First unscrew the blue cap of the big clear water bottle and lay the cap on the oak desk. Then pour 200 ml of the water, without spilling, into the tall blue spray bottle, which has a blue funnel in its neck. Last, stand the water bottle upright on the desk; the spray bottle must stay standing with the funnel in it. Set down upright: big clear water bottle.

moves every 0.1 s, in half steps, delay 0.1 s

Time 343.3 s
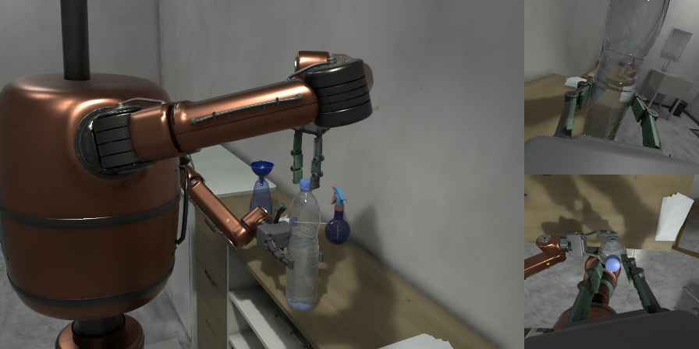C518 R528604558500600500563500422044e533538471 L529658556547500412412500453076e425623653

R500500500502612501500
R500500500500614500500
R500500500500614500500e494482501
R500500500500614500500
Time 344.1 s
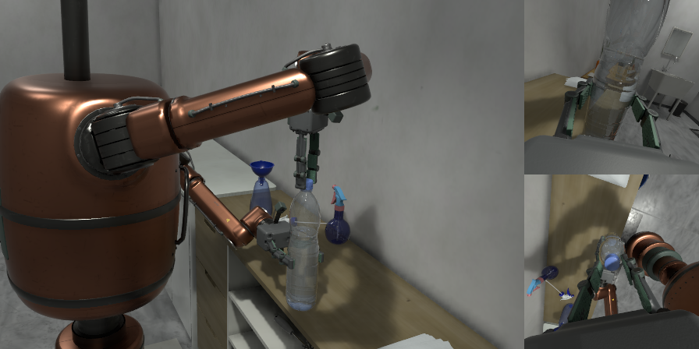C518 R528604558500600500442500419044e531532471 L529658556547500412412500453076e425623653

hold
R500500500500502500476
R500500500
hold
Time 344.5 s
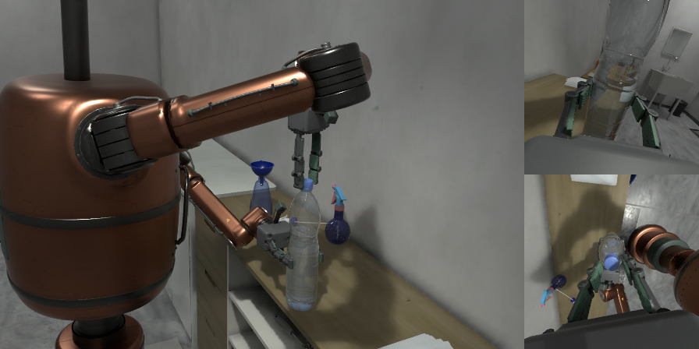C518 R528604558500600500433500425042e531532471 L529658556547500412412500453076e425623653

hold
hold
hold
hold
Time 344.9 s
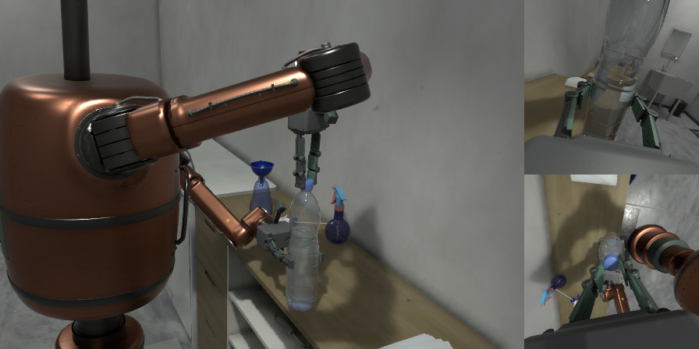C518 R528604558500600500433500425032e531532471 L529658556547500412412500453076e425623653

hold
hold
hold
R500500500500496500500e498494499
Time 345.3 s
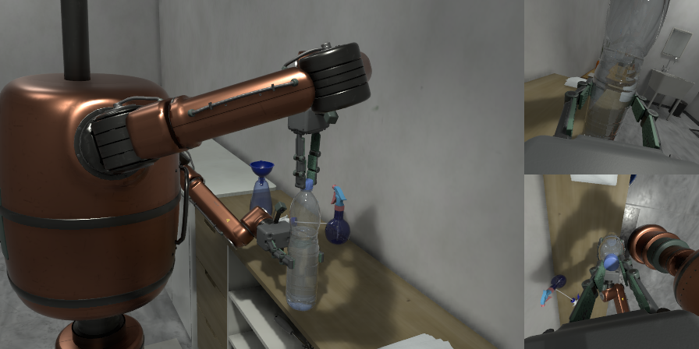C518 R528604558500600500433500425031e531532471 L529658556547500412412500453076e425623653

R500500500500472500500e499498497
R500500500500444500500 Le503494502
R500498500500412500500
R500498500500394500500
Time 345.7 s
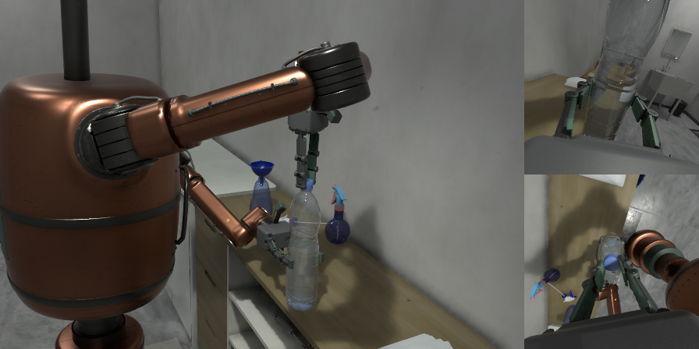C518 R528604557500600500449500414031e531532471 L529658556547500412412500453076e425623653

R500496500502384501500
R500496500502382501500
R499494502500380500500e504512498
R499494502500380500500
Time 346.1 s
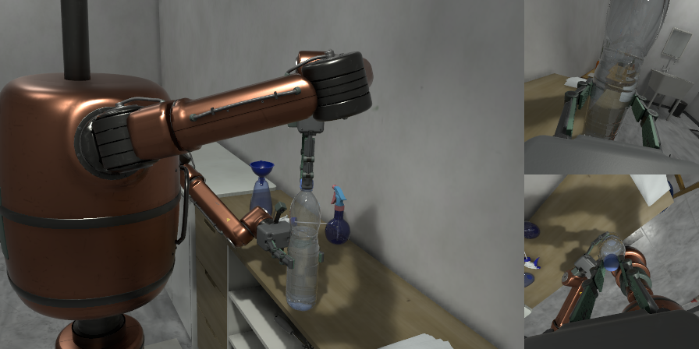C518 R528604557500600500513500401031e532535471 L529658556547500412412500453077e426623653

R499494502500380500500
R499494502502386501500
R500498500502418501500
hold
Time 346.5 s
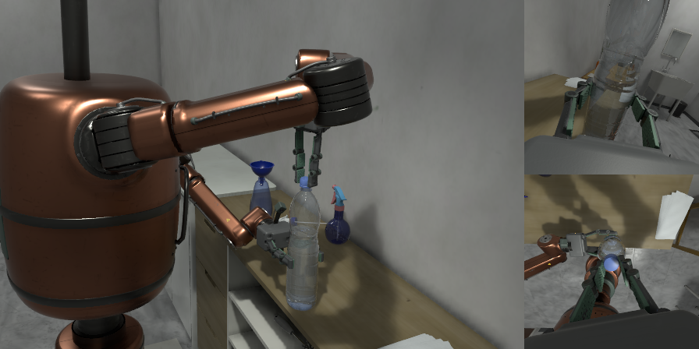C518 R528603557500600500573500432031e533537471 L529658557547500412412500453077e426623653

R499500502500486500500
hold
hold
R500492500
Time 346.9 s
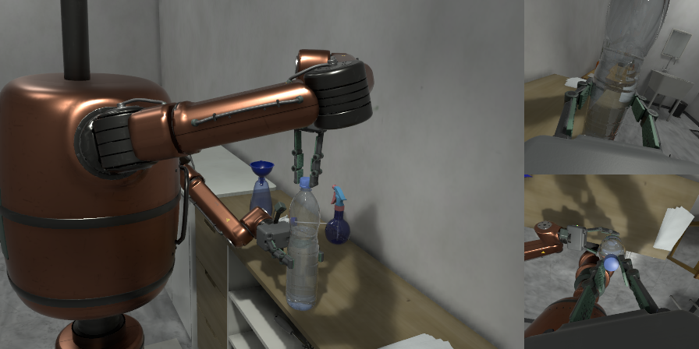C518 R528603558500600500580500441031e533539471 L529658557547499412412500453077e425623653

R501484498
R508468498500502500500
R519460495500506500500e493474493
R542462489501514498500e494482487
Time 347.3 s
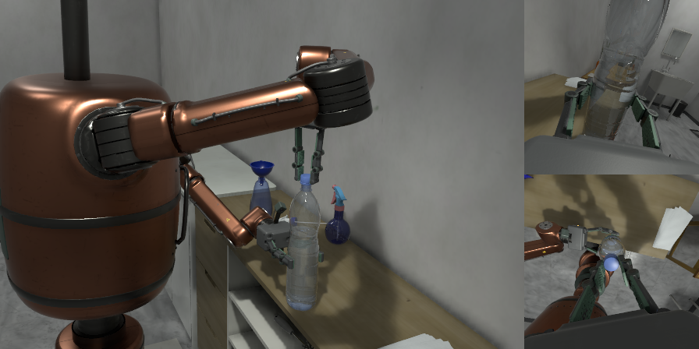C518 R528600557499600500580500440031e533538471 L529658556547500412412500453077e426623653

R565476482501522498500e495488478
R594506473500530500500
R616534468500536500500
R622568467500540500500
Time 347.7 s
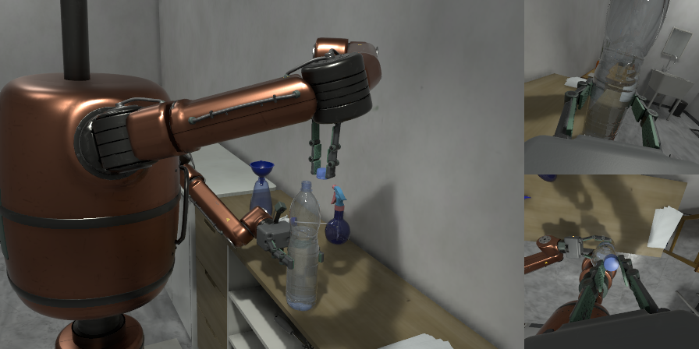C518 R540597554500600500572500430031e532535468 L529658556547500412412500453077e426623653

R613590469501542498500
R600612472499542497500
R585626477499538497500
R570636482499534497500
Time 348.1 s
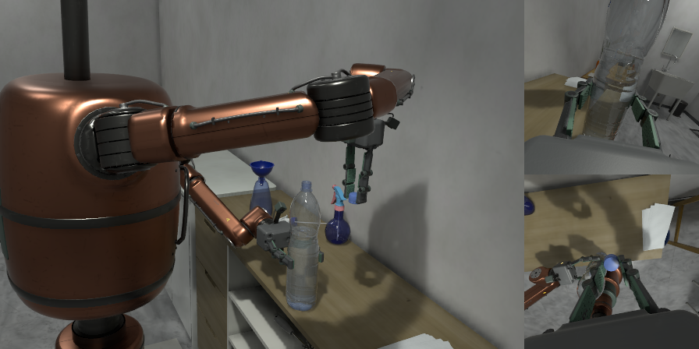C518 R559612549499600500553501415031e534543466 L529658556547500412412500453077e426623653

R556640485501530498500e508562503
R545644488501530498500
R540648489501528498500
R533654492501526498500
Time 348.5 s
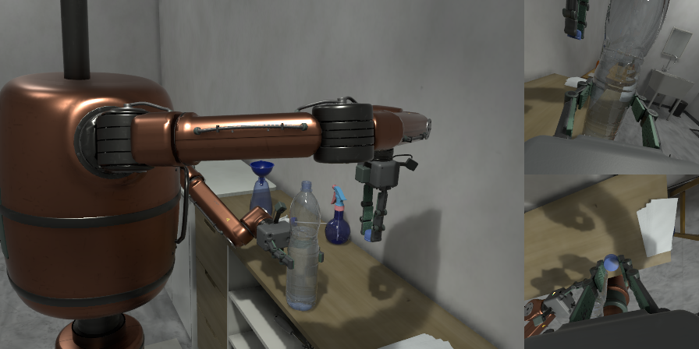C518 R569635547499600500536500407031e535554468 L529658556547500412412500453077e426622653

R528656494501524498500
R521652497502522497500
R514642497502518497500
R507626500
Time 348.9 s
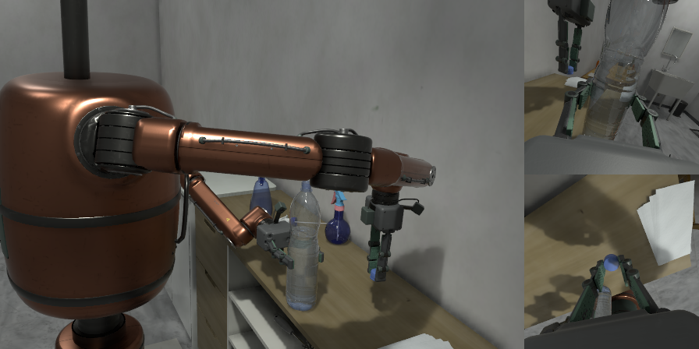C518 R574661545499600500522500403031e536568471 L529658556547500412412500453077e426622653

R504610500499506497500
R501590503
R499572502
R500552500
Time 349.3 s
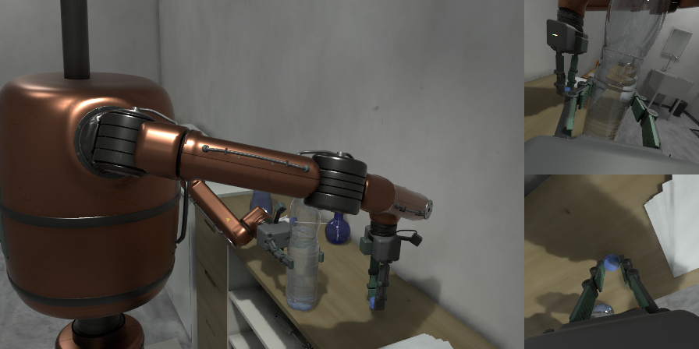C518 R575680545500600500519500402031e535580475 L529658556547500412412500453077e426622653

R500536500
R500522500
R497514501
hold
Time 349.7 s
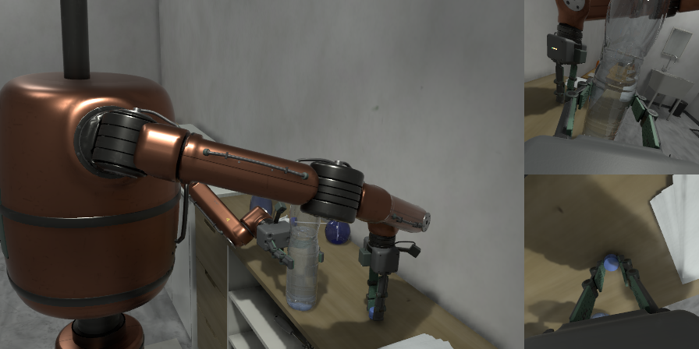C518 R575686545500600500519500402031e534584477 L529658556547500412412500453077e426622653

hold
hold
R500504500502500501529
R500502500 L499498502
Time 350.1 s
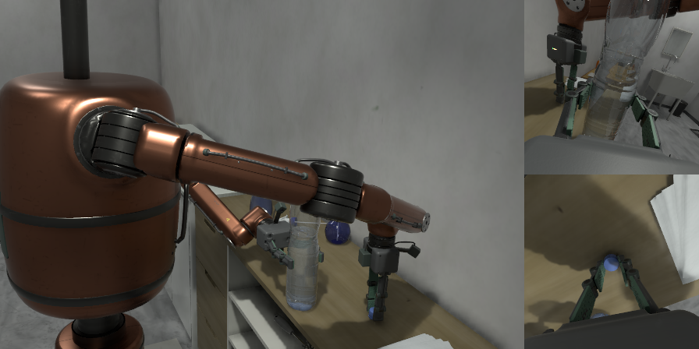C518 R575686545500600500519500402032e534584477 L529658556547500412412500453077e426622653

R500496500 L499496502
R499480502 L497490505
R499466502 L494482510
R497446501 L486474522499498502500
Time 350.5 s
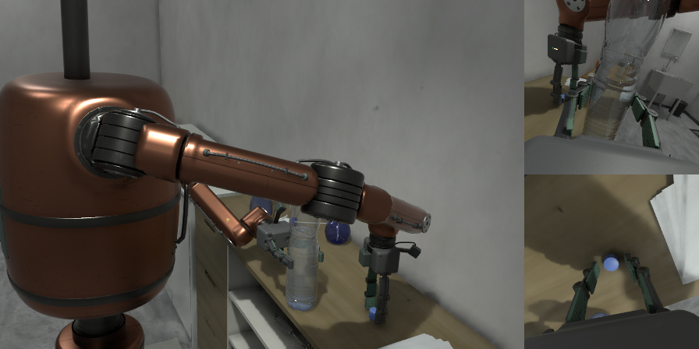C518 R575685545500600501519501402061e534584477 L529658557547500412412500453077e425622653

R497426498500498500500 L478462536497496501500
R495400497498494499500 L468460551496494502500
R493380496500490500500 L459456566495492504500
R490364496499488502500 L451460583492490509500
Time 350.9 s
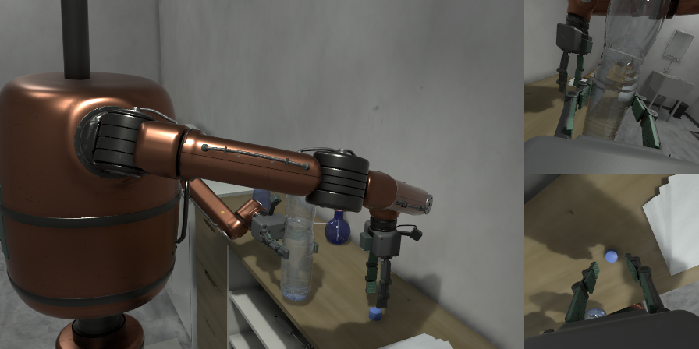C518 R575672545501600501520501402060e535578473 L525653563550501413413498450077e420620657

R490356494499486502500 L443464596488490516500e416458556
R487354494499484502500e501416475 L437472605485488521500e414452555
R484356492499484502500 L435474608480488525500e415444551
R482354491499482502500 L438476605478488529500e419442544
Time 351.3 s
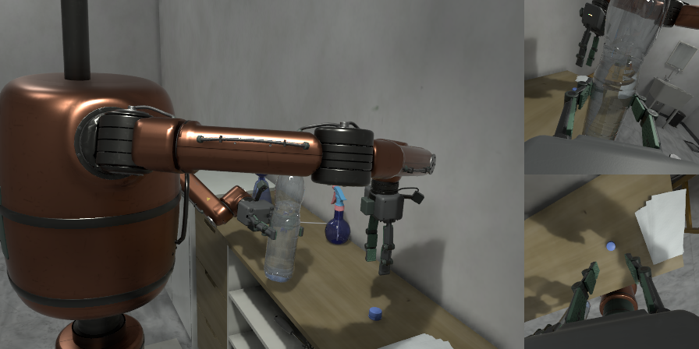C518 R573648544501600501529501404060e536564468 L515649580556500417418486445077e406613667

R479350489500480500500 L440476601475490529500e426440536
R475348487500478500500 L441480600474490534500e429438531
R470352484499476502500 L441480602473488533500e431434528
R463354484499472502500 L440482604473488533500e433432524
